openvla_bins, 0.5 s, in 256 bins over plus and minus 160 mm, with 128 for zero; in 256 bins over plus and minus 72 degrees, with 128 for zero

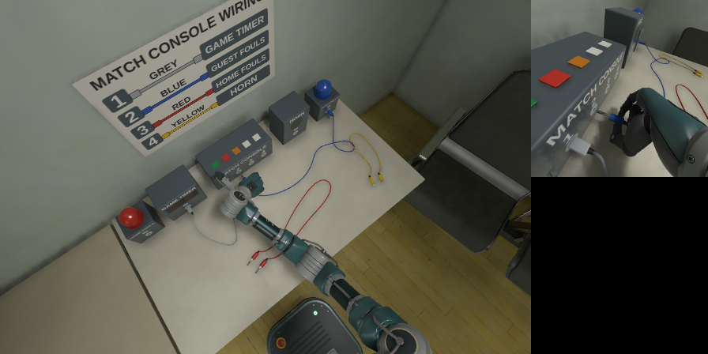R -72 21 1087, -22 5 97, 77 -60 20, 4, tips 19 33 107, 19 58 108, 7 45 66, -10 42 59, -21 41 53. Base. Camera 1042, -4 -38 -92

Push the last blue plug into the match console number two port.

124 123 131 128 128 128 0 128 128 128 128 128 128 128 128 128 128 128 128 128 128 128 128 128 128
